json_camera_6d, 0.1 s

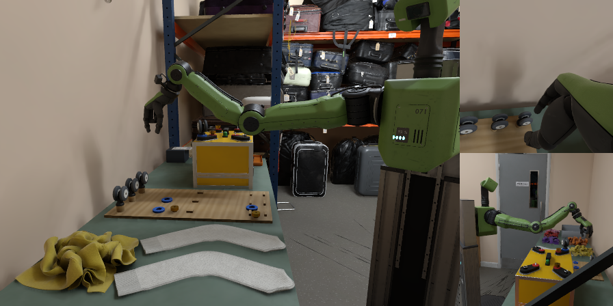R -272 -84 999, -9 99 10, -77 -13 62, 20, tips 15 22 124, 15 71 125, 6 43 74, -10 40 66. Base. Camera 391, 0 -98 -20
{"arm": {"position": [-0.272, -0.084, 0.999], "rotation": [-0.627, 0.021, -0.779, -0.774, -0.132, 0.619], "gripper": 0.020, "thumb": [0.015, 0.022, 0.124], "index": [0.015, 0.071, 0.125], "middle": [0.006, 0.043, 0.074], "ring": [-0.010, 0.040, 0.066]}, "base": [0.000, 0.000, 0.000]}

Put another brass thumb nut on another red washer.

{"arm": {"position": [-0.272, -0.085, 1.001], "rotation": [-0.627, 0.018, -0.779, -0.774, -0.131, 0.619], "gripper": 0.020, "thumb": [0.015, 0.021, 0.124], "index": [0.015, 0.071, 0.125], "middle": [0.007, 0.043, 0.074], "ring": [-0.010, 0.041, 0.066]}, "base": [0.000, 0.000, 0.026]}
